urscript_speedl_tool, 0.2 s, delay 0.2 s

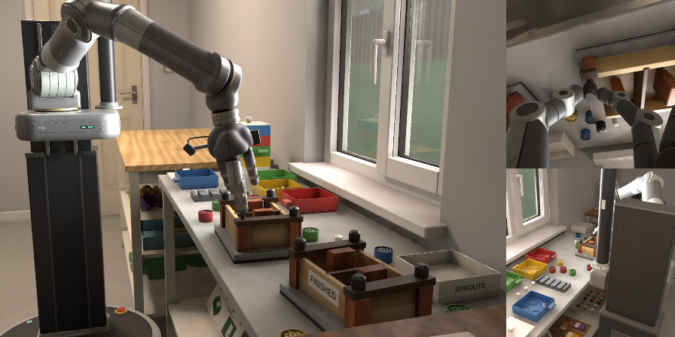R -24 279 1100, 19 98 1, 1 -1 100, 17, tips 0 -22 176, 30 123 159, 0 18 177, -30 126 155. Base. Camera 1176, 0 18 98, 100 0 0

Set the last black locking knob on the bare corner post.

speedl(in_tool([0.007, 0.000, 0.013, 0.00, 0.04, 0.00]), a=5)
rq_move(251)
set_thumb([0.000, 0.000, 0.000])
set_index([0.000, 0.000, 0.000])
set_middle([0.000, 0.000, 0.000])
set_ring([0.000, 0.000, 0.000])
set_base([0.000, 0.000, 0.00])
